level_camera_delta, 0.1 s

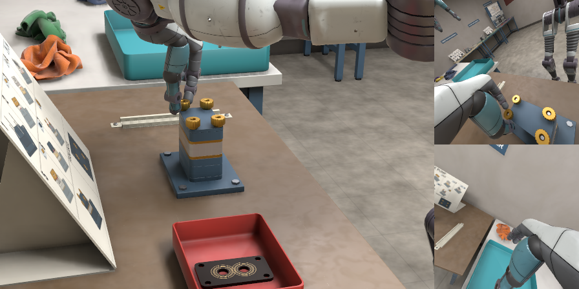R 57 141 1795, 0 100 0, -99 0 -13, 119, tips 21 -14 152, 30 130 154, 6 130 155. L -59 451 1228, 0 100 -1, -37 -1 -93, 15, tips 20 -32 153, 23 -83 155, 9 -54 88. Camera 585, 0 40 92, 100 -1 0

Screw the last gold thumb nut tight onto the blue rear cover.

R500500500500500500500 L499499499501463501499t500500500i500500500m500500503
